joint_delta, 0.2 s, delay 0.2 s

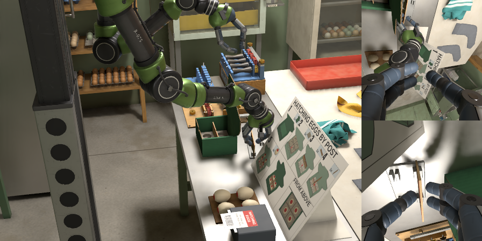R joints -24 16 57 -3 -36 -141, 547 34 70, -10 35 -93, -99 9 13, 13, tips 0 -16 146, 12 14 147, -12 14 147. L joints -18 -10 138 -5 -63 -152, 488 70 421, 40 -35 -85, 92 10 39, 11, tips 0 15 145, 12 -14 147, -12 -14 147. Torso joints 833. Base. Camera 129 -1533 1051, 9 87 -48, 99 -12 -4

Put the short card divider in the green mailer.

R500509471498521503499t500500500i500500500m500500501 L500500500500500500501t500499500i500501500m500501500 B500500500
